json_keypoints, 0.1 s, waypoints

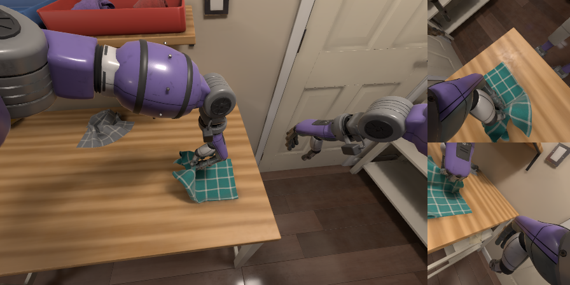R 465 -296 902, 0 0 -100, 87 50 0, 34, tips 15 23 124, 21 71 125, 4 72 125, -12 71 121. L 447 9 903, 0 66 -75, 0 75 66, 0, tips 14 -35 124, 20 -49 125, 6 -49 125, -12 -47 121. Base. Head -6 49. Camera 161 -8 1321, 66 -7 -75, -10 -99 0
{"right": {"points": [465.4, -295.6, 1021.9, 442.3, -309.1, 901.9, 488.7, -282.2, 901.9], "thumb": [14.8, 22.6, 124.1], "index": [20.8, 71.0, 125.5], "middle": [3.6, 71.5, 125.3], "ring": [-12.3, 71.3, 121.4]}, "left": {"points": [446.6, -70.2, 992.8, 446.5, 16.9, 909.6, 446.6, 1.9, 896.3], "thumb": [14.3, -35.0, 124.3], "index": [20.4, -48.9, 125.1], "middle": [5.6, -48.5, 124.9], "ring": [-12.4, -46.6, 121.2]}, "base": [0.0, 0.0, 0.000], "head": [-0.101, 0.850]}

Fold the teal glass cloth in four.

{"right": {"points": [465.2, -295.3, 1021.9, 441.6, -309.0, 901.8, 489.0, -281.6, 901.9], "thumb": [14.8, 22.4, 124.1], "index": [20.3, 71.2, 125.6], "middle": [3.6, 71.6, 125.2], "ring": [-12.1, 71.4, 122.0]}, "left": {"points": [446.3, -89.2, 984.7, 446.0, 3.6, 907.9, 446.0, -10.4, 893.7], "thumb": [18.1, -64.1, 111.5], "index": [19.2, -31.4, 116.7], "middle": [5.2, -41.2, 120.9], "ring": [-12.4, -46.5, 121.1]}, "base": [0.2, 0.1, 0.000], "head": [-0.100, 0.848]}
